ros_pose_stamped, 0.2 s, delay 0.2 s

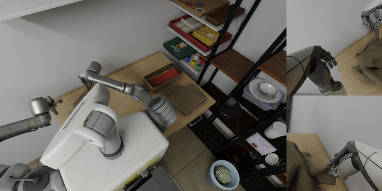R 743 -82 166, 4 3 -100, 85 53 5, 0, tips 17 39 135, 30 54 136, 7 57 137, -11 51 132. L 601 172 242, 0 0 -100, -100 0 0, 49, tips 13 -18 134, 25 -83 135, 6 -84 135, -12 -84 132. Base. Camera -95 6 1087, 45 -34 -83, -59 -81 2
right_pose: {position: {x: 0.7430, y: -0.0819, z: 0.1663}, orientation: {x: 0.483, y: 0.875, z: 0.023, w: 0.012}}
right_gripper: {position: 0.0003}
right_thumb: {thumb_x: 0.0165, thumb_y: 0.0390, thumb_z: 0.1354}
right_index: {index_x: 0.0296, index_y: 0.0537, index_z: 0.1356}
right_middle: {middle_x: 0.0069, middle_y: 0.0574, middle_z: 0.1369}
right_ring: {ring_x: -0.0112, ring_y: 0.0512, ring_z: 0.1317}
left_pose: {position: {x: 0.6009, y: 0.1722, z: 0.2419}, orientation: {x: 0.708, y: -0.706, z: -0.001, w: 0.002}}
left_gripper: {position: 0.0493}
left_thumb: {thumb_x: 0.0132, thumb_y: -0.0180, thumb_z: 0.1340}
left_index: {index_x: 0.0250, index_y: -0.0833, index_z: 0.1352}
left_middle: {middle_x: 0.0064, middle_y: -0.0836, middle_z: 0.1350}
left_ring: {ring_x: -0.0116, ring_y: -0.0842, ring_z: 0.1315}
base: {forward: 0.0000, left: 0.0000, turn_left: 0.000}

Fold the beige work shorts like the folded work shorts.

right_pose: {position: {x: 0.7369, y: -0.0905, z: 0.2078}, orientation: {x: 0.480, y: 0.877, z: 0.027, w: 0.016}}
right_gripper: {position: 0.0000}
right_thumb: {thumb_x: 0.0205, thumb_y: 0.0701, thumb_z: 0.1224}
right_index: {index_x: 0.0216, index_y: 0.0393, index_z: 0.1292}
right_middle: {middle_x: 0.0057, middle_y: 0.0465, middle_z: 0.1314}
right_ring: {ring_x: -0.0112, ring_y: 0.0520, ring_z: 0.1317}
left_pose: {position: {x: 0.6007, y: 0.1721, z: 0.2419}, orientation: {x: 0.708, y: -0.706, z: -0.002, w: 0.002}}
left_gripper: {position: 0.0495}
left_thumb: {thumb_x: 0.0131, thumb_y: -0.0184, thumb_z: 0.1340}
left_index: {index_x: 0.0249, index_y: -0.0834, index_z: 0.1352}
left_middle: {middle_x: 0.0064, middle_y: -0.0831, middle_z: 0.1349}
left_ring: {ring_x: -0.0116, ring_y: -0.0837, ring_z: 0.1315}
base: {forward: 0.0001, left: 0.0000, turn_left: 0.000}
